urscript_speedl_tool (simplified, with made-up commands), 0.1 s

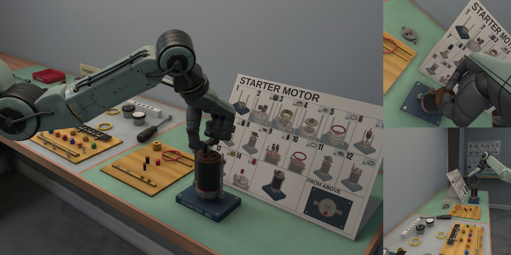R 30 437 809, -5 99 -14, 71 14 69, 0, tips 23 44 129, 24 68 131, 8 53 77, -14 51 68. Base. Camera 580, 0 42 91, 100 1 0

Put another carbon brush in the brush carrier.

speedl(in_tool([-0.001, 0.006, 0.005, -0.15, 0.06, 0.02]), a=5)
rq_move(254)
set_thumb([0.000, 0.000, 0.000])
set_index([0.000, 0.000, 0.000])
set_middle([0.000, 0.000, 0.000])
set_ring([0.000, 0.000, 0.000])
set_base([0.000, 0.000, 0.00])
